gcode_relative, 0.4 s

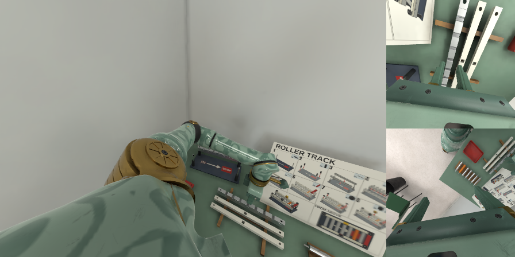R 379 -161 1356, 0 0 -100, 0 100 0, 110. L 415 309 892, 0 0 -100, -77 -64 0, 29. Base. Head 72 32. Camera 79 85 1442, 27 81 -53, 95 -31 0

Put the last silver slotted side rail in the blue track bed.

T2 G91 G1 X0.2 Y0.5 Z-44.7
